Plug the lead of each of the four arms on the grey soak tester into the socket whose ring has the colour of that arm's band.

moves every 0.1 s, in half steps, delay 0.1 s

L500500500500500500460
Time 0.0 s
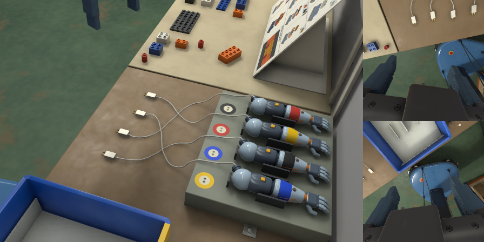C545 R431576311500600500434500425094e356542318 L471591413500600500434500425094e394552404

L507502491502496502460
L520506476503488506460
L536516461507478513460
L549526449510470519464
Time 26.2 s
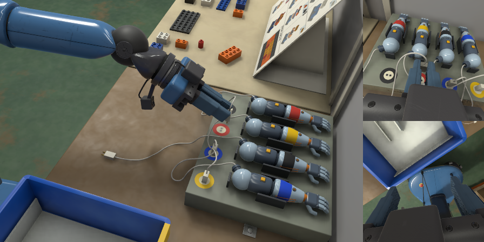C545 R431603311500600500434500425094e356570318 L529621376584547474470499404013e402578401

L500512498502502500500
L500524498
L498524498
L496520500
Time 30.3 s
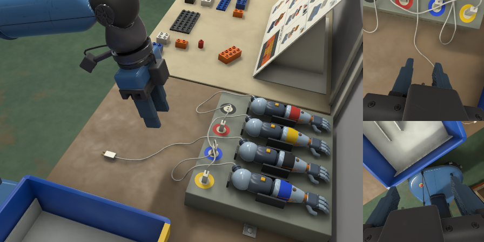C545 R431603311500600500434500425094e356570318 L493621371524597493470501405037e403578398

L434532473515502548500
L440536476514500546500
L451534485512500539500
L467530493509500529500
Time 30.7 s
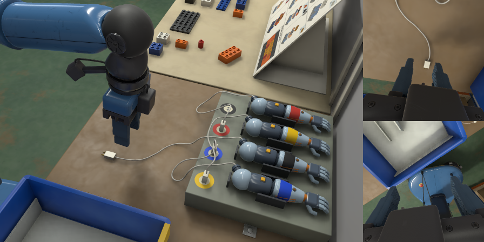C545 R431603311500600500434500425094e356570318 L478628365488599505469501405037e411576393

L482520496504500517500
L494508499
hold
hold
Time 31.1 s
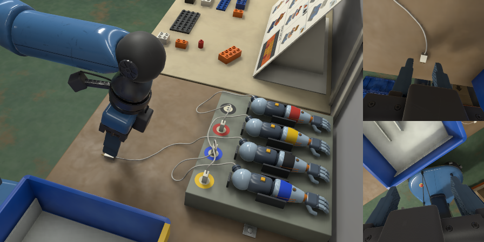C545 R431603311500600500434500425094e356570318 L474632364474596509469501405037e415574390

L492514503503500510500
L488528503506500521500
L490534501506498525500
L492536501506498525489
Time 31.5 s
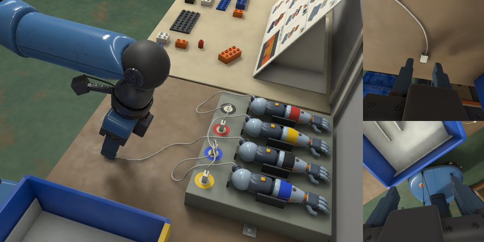C545 R431603311500600500434500425094e356570318 L472636364467594511469500405037e419573389

L494528501504500517500
L498518502503500506500
L498510502
L498502500
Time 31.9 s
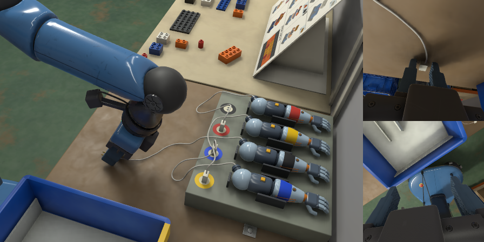C545 R432603311500600500434500425094e356570318 L471642365455588514470500405026e427569386

hold
L498502500500500500474
hold
hold
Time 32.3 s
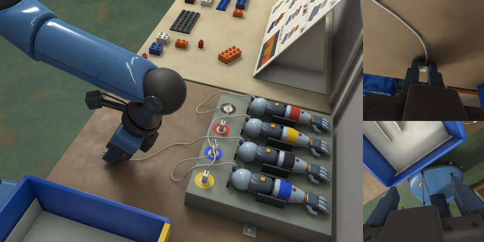C545 R431603311500600500434500425094e356570318 L471642365455588514470500405014e427569386

hold
hold
hold
L506482505497500490500
L515460510492500477500
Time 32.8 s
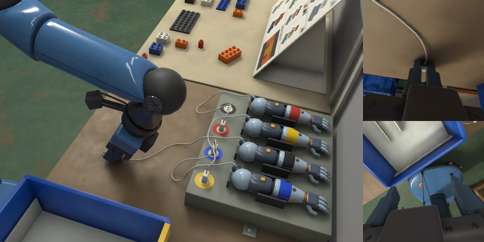C545 R431603311500600500434500425094e356570318 L471642365456589514470500405013e427569386

L528446521487500467500
L539440530486500458500
L549442537487500452500
L556448542485500452500
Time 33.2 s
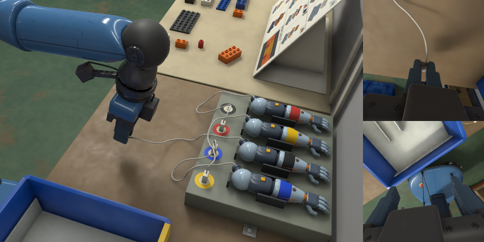C545 R431603311500600500434500425094e356570318 L478630370482598505470499405013e415574393

L560454544485500452500
L562458542487500452500
L564462543487500452500
L564464541485500450500
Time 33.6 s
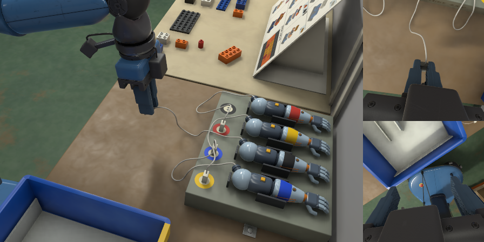C545 R431603311500600500434500425094e356570318 L492620379518598494469500405013e405578399

L566466539485500450500
L568468539485500452500
L573472537485500452500
L575478532485498452500
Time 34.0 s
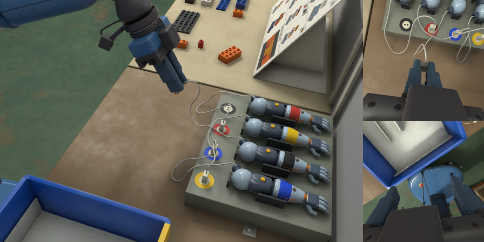C545 R431603311500600500434500425094e356570318 L507613388552584483469500405013e398579402

L578486526485498452500
L578496520485500452500
L571520509486500458500
L560544500489500467500
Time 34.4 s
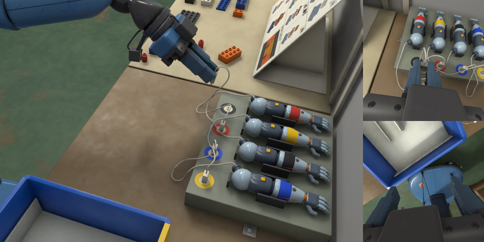C545 R431603311500600500434500425094e356570318 L524611393578558475469500405013e398579404

L541550496494498481500
L523540494
L511524495500500500500
L504510496
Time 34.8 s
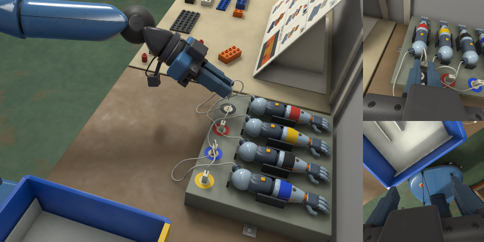C545 R432603311500600500434500425094e356570318 L532620393584547474470500405013e404578404

L500504498
hold
hold
L500512500
L500522500
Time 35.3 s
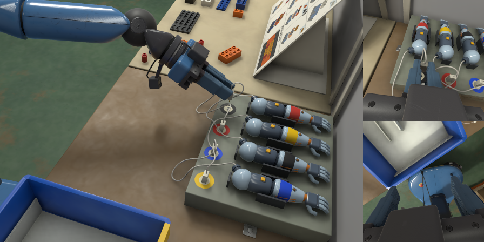C545 R431603311500600500434500425094e356570318 L532621393584547473470500405013e405578404

L500524500
L500520500502500500500
L498514500
L498510500
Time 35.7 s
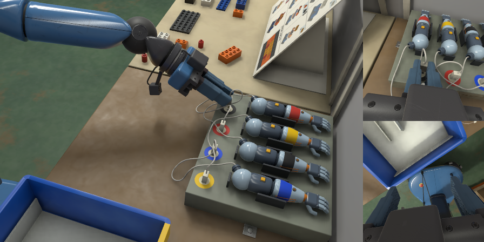C545 R431603311500600500434500425094e356570318 L533626393584547474470500405013e406578404

L500512500
L500514500
L500522500500500502500
L498530500501500506500
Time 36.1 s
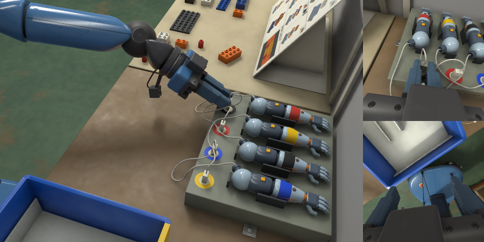C545 R431603311500600500434500425094e356570318 L532627393584547474470501405013e407577404

L498528500
L498528500
hold
hold
L498530500
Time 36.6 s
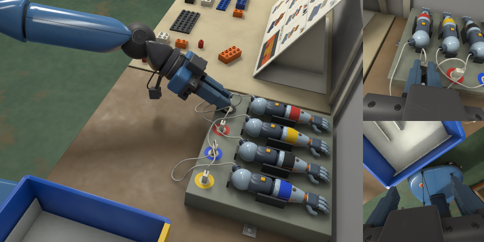C545 R431603311500600500434500425094e356570318 L532628393585546474470501405013e407577404

L498534500501500508500
L498536500
L498534500501500510500
hold
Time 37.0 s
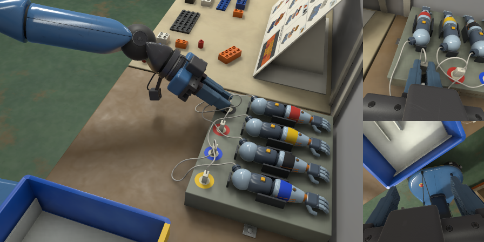C545 R431603311500600500434500425094e356570318 L532629393585546474470501405013e408577404

L498534500503502508500
L498524500501502506500
L498516500501500506500
L500506500502500504500
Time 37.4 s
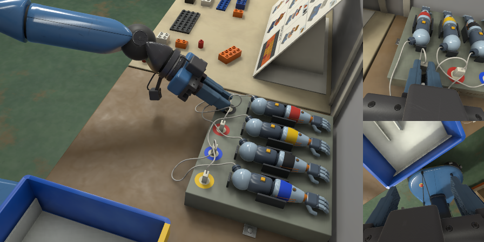C545 R431603311500600500434500425094e356570318 L532629393585546473470500405013e408577404

L500500500500500502500
L500498500
L500498500500500500514
hold
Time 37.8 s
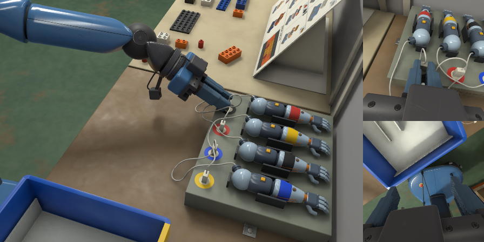C545 R431603311500600500434500425094e356570318 L532629393584547474470500405013e407577404

hold
hold
hold
hold
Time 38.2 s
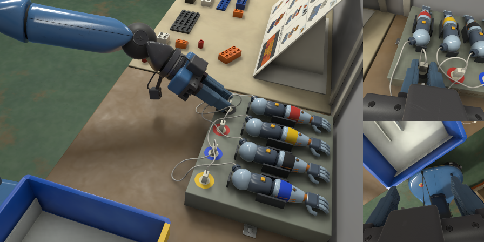C545 R431603311500600500434500425094e356570318 L533629393584547474470500405026e407577404

L496498500500500502510
L480492504501500506500
L463480508505500513500
L445462507506500519500
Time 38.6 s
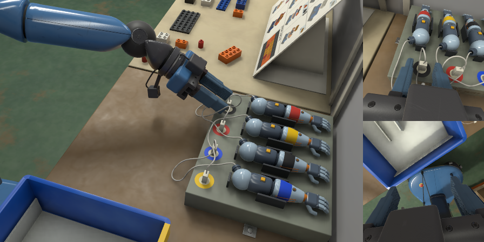C545 R431603311500600500434500425094e356570318 L531628393583549474470500405037e405578404

L434446501508500523540
L431440489509500527540
L434438477509500529540
L439440466507500527529
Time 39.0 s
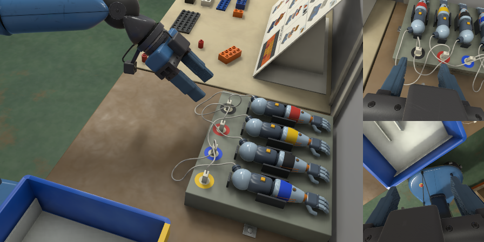C545 R431603311500600500434500425094e356570318 L517617393573564477470501405065e394579403

L446446458508500525500
L459460464506500521500
L475474471503502514500
L486486482501502508500
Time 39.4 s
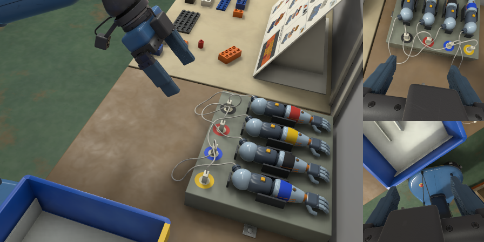C545 R431603311500600500434500425094e356570318 L505606386560578482471501404094e392579403

L495494491
L498498496
hold
hold
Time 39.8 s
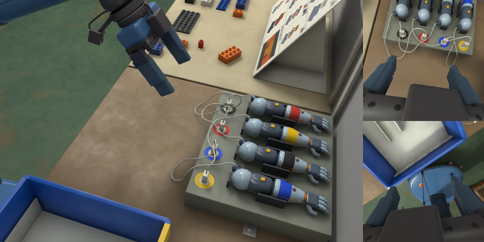C545 R431603311500600500434500425094e356570318 L503604383557580482470500405094e393579402

hold
hold
hold
hold
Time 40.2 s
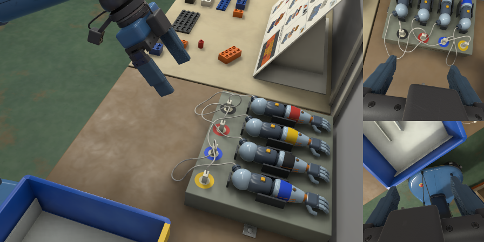C545 R431603311500600500434500425094e356570318 L503604383557580482470500405094e393579402

hold
hold
